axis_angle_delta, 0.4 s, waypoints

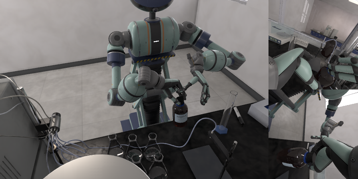R 533 -19 1037, 54 46 -70, -65 76 1, 25, tips 16 26 124, 24 69 126, 6 63 125, -10 43 55. L 499 56 1017, 39 -72 -58, -88 -47 0, 96, tips 15 12 123, 21 -106 124, 4 -106 125, -13 -107 122. Camera 1117 -346 1594, -79 15 -60, 23 97 -6

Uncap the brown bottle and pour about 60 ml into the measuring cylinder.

right position: -0.1 0.0 0.2; gripper: 1.1; thumb: 0.2 2.5 -0.8; index: -0.3 -1.8 -0.5; middle: 0.0 -0.9 -0.4; ring: 0.0 -0.1 0.1
left position: -0.2 0.0 0.1
